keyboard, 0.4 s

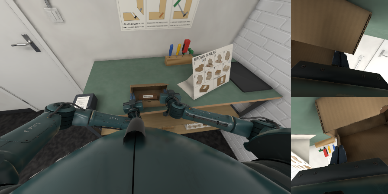R 129 462 416, -5 40 92, -100 -7 -3, 2. L -85 486 404, -14 7 99, -99 7 -15, 2. Base. Head -4 51. Camera 585, 0 78 62, 100 0 0

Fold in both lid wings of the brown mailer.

R> d4 r9 s19 q2 l2 z19 L> x2
